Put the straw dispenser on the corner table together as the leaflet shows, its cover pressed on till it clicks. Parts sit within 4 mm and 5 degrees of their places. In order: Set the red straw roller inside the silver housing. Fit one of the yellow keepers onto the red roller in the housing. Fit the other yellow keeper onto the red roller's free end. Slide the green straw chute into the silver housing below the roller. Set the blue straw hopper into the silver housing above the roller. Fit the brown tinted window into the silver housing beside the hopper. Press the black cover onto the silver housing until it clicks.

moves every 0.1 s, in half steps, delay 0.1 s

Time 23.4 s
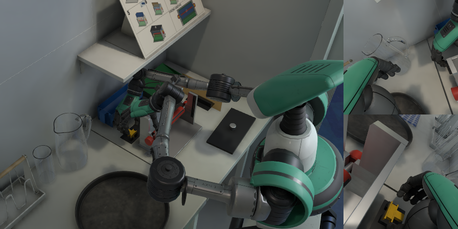C543 R478823566509599489446496416049t515515625i521579625m504579625r488579621l473582609e560766564 L488780526500600500595500468096t515512623i521394624m504394625r487393622l472396602e509735432

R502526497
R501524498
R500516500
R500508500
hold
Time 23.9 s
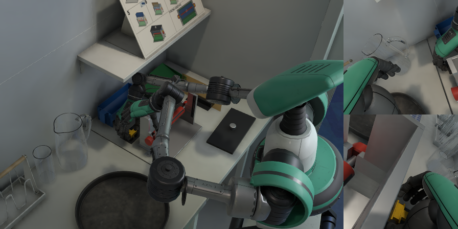C543 R478829565509599489446496416049t515515625i521579625m504579625r488579621l473582609e559768563 L488780526500600500595500468096t515512623i521394624m504394625r487393622l472396602e509735432

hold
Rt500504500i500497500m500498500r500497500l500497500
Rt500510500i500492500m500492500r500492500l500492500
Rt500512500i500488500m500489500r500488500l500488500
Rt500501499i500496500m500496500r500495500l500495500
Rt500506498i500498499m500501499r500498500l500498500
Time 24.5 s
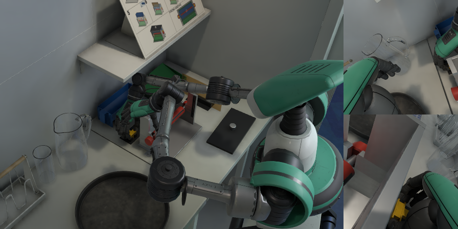C543 R478829565509599489446496416035t515522625i521572625m504573625r488571622l473573609e559767562 L488780526500600500595500468096t515512623i521394624m504394625r487393622l472396602e509735432

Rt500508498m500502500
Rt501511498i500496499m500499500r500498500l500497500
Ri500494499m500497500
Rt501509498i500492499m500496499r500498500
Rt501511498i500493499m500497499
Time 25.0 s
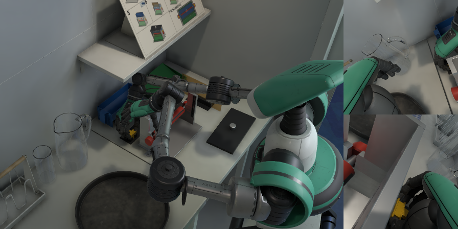C543 R478829565509599489446496416032t515526624i521572625m504572625r488568622l473569609e559767563 L489780526500600500595500468096t515512623i521394624m504394625r487393622l472396602e509735432

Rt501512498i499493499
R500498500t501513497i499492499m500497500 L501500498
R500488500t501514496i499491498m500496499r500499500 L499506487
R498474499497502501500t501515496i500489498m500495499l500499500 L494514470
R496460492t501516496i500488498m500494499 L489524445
